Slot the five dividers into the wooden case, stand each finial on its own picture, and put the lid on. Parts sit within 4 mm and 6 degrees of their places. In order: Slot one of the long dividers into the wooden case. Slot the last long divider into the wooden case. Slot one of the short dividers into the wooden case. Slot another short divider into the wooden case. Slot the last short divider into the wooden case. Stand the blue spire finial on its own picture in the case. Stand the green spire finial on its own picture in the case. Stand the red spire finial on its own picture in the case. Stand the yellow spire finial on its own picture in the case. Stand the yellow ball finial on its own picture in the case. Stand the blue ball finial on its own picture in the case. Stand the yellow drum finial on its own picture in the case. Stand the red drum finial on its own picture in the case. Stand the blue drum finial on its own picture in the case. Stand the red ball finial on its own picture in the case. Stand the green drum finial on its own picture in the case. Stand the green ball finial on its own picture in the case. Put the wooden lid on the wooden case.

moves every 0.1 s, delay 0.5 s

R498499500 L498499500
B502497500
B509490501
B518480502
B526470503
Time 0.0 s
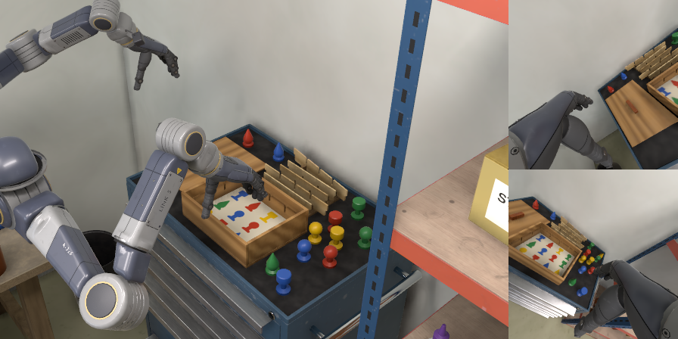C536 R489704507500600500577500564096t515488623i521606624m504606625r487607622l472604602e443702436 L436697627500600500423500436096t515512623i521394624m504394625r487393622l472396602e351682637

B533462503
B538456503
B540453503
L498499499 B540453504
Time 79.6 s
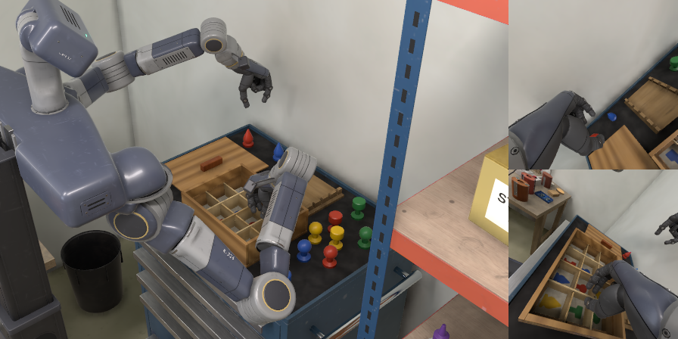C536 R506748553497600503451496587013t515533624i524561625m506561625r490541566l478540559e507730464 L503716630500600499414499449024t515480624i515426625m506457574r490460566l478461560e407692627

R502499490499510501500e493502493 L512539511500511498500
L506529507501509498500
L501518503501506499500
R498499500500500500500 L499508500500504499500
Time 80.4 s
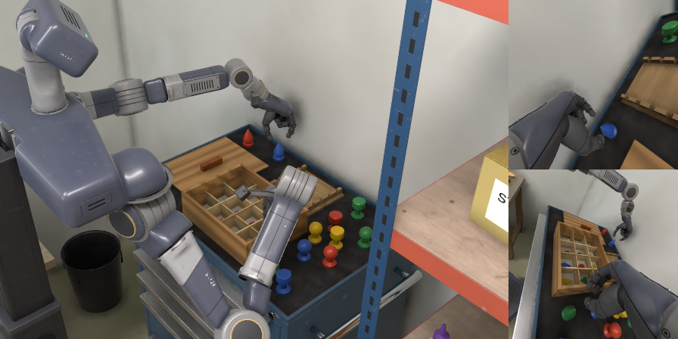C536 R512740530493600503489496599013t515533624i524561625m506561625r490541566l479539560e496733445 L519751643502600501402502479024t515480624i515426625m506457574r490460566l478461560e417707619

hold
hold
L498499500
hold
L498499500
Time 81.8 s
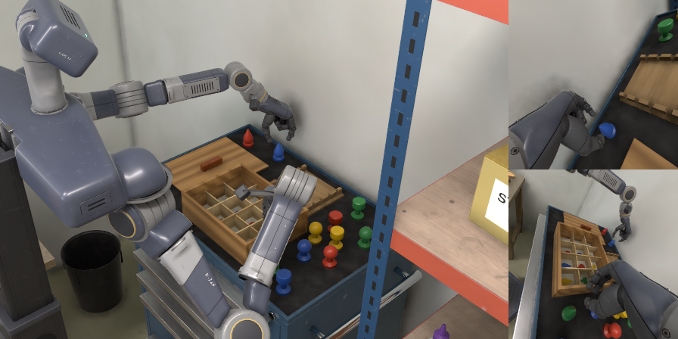C536 R512740530493600503489496599013t515533624i524561625m506561625r490541566l479539560e496733445 L519753643502600500402502481024t515480624i515426625m506457574r490460566l478461560e417708619

L499505500
hold
hold
hold
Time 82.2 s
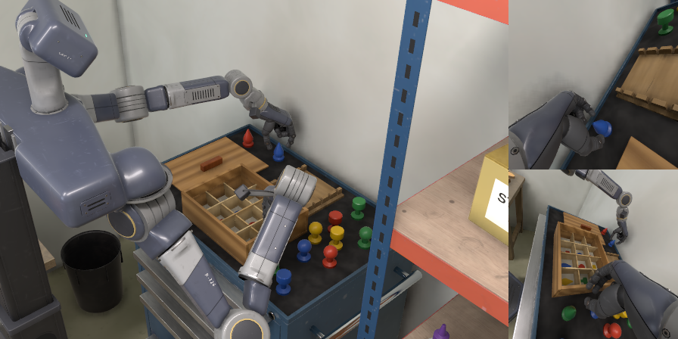C536 R512740530493600503489496599013t515533624i524561625m506561625r490541566l479539560e496733445 L519760643502600500402502481024t515480624i515426625m506457574r490460566l478461560e417712617

hold
Rt500499501i499502501
Rt500489502i499513503m499493494
Rt500474502i497528502m499482476
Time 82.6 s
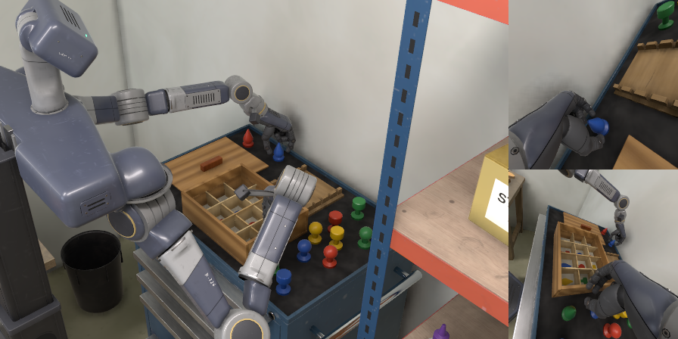C536 R512740530493600503489496599013t515533624i524561625m506561625r490541566l479539560e496733445 L519763643502600500402502481024t515480624i515426625m506457574r490460566l478461560e418713617

Rt500463499i495536499m500485461
Rt500466497i495531496m501493461
Ri494517495m501499477
Rm501499491
Rm500500495
hold
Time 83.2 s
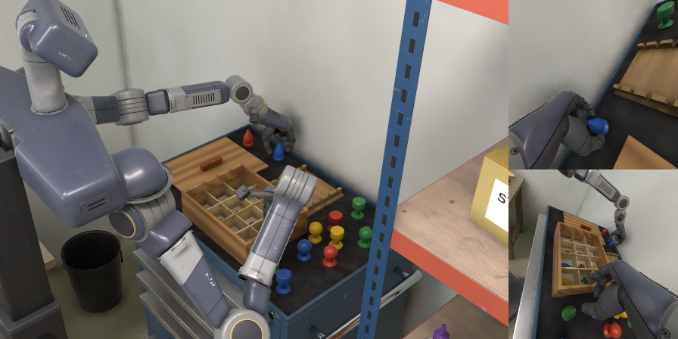C536 R512740530493600503489496599033t515516627i522582628m505546609r490541566l479539560e496733445 L519763643502600500402502481024t515480624i515426625m506457574r490460566l478461560e418713617

hold
hold
hold
hold
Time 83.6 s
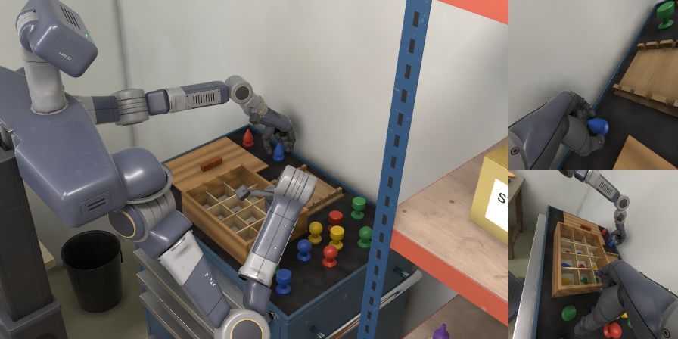C536 R512740530493600503489496599068t515489623i516602625m506543577r490541566l479539560e496733445 L519763643502600500402502481024t515480624i515426625m506457574r490460566l478461560e418713617

Rt500502501i499500500 Lt500499500
Rt500514501i499492500 Lt500495500i499504500
Rt500516501i500489500
Ri500489500 Lt500496500i500504500
Rt500510500i500490500 Lt500497500i500505500
Rt500513500i500488500 Lt500497500
Rt500513500i500489500 Lt500497500i500505500
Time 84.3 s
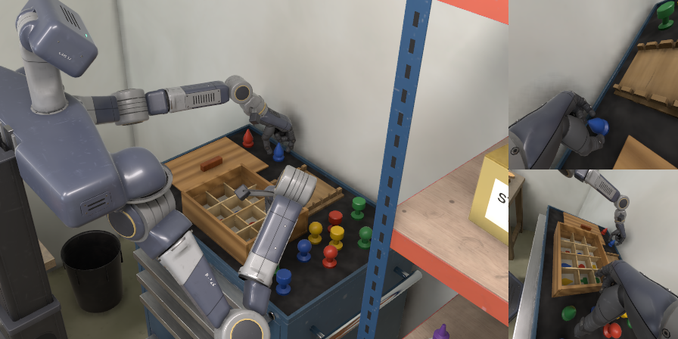C536 R512740530493600503489496599068t515489623i515601625m506544574r490541566l479539560e496733445 L519763643502600500402502481024t515480624i515426625m506457574r490460566l478461560e418713617

Rt500511500i500491500 Lt500499500i500502500
Rt500502500i500496500r500500499l500500499 Lt500496499i501506499m500500499r500500499l501500499
Rt501505499i501493499m500500497r500500497l500500497 Lt500494498i501507498m500500497r500500497l501500497
Rt500498500i500498500m500500501r500499500l500501500 Lt500492498i501508498
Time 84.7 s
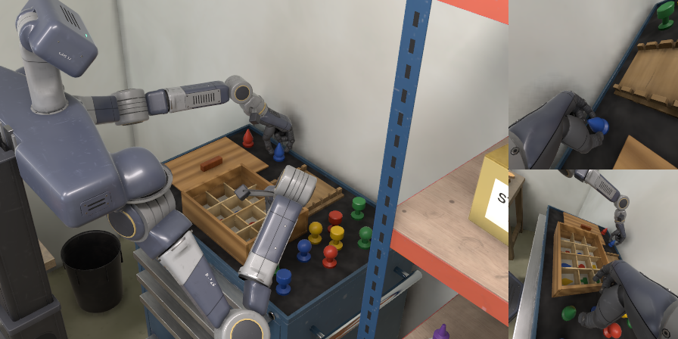C536 R512740530493600503489496599043t515507624i515585626m506544574r490541566l479539560e496733445 L519763643502600500402502481016t515475624i515431625m506457574r490460566l478461560e418713617

Rt500503499i500494499m501500500r500500499l500501500 Lt501492499m500500497r500500497l501500497
Rt500499500i500501500m500500502r500500501l500500502 Lm500500497r500500497l500500498
R499499497500502500500t500501500 L498494499m500500497l500500498
R500497493499505500500 L498484499500501500500m500500497r500500497l500500498
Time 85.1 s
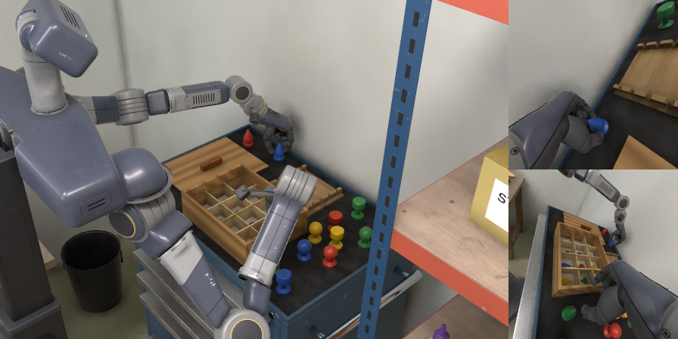C536 R512740530493600503489496599026t515518624i515576626m506544574r490541566l479539559e496733445 L519763643502600500402502481015t515474624i515433626m506457573r490460565l479461559e418713617

R501500491499508501500 L496471494500502500500e498488507
R501506491500510501500 L494460485500503500500m500500497r500499498l500499498e493485510
R501517492500511501500 L489460473500504500500e489489511
R500528494499512502500 L485467462500505500500e486497509
R499528496499511502500 L482478455500505500500m500499499r500499499l500499499e486502507
